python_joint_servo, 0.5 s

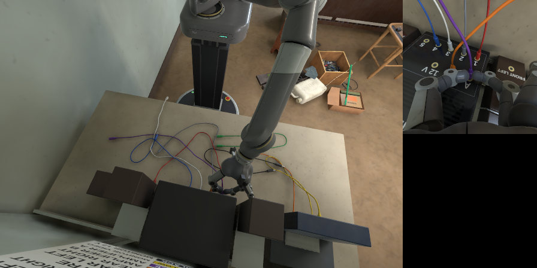R joints -57 71 -45 86 28 17 -89, 751 211 117, 55 -23 -80, -6 95 -31, 4, tips 0 -14 158, 30 125 157, 0 14 161, -30 126 156. Torso joints 898. Base. Camera 876 158 863, -42 -10 -90, -22 98 0
arm.servo_j([-0.991, 1.241, -0.777, 1.508, 0.495, 0.304, -1.546])
arm.gripper.move(0.004)
arm.move_thumb(0.000, -0.014, 0.158)
arm.move_index(0.030, 0.125, 0.157)
arm.move_middle(0.000, 0.014, 0.161)
arm.move_ring(-0.030, 0.126, 0.156)
torso.move(0.898)
base.move(0.000, 0.000, 0.000)

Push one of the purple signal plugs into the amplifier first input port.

arm.servo_j([-0.969, 1.240, -0.765, 1.488, 0.485, 0.302, -1.563])
arm.gripper.move(0.000)
arm.move_thumb(0.000, -0.006, 0.153)
arm.move_index(0.030, 0.125, 0.156)
arm.move_middle(0.000, 0.003, 0.155)
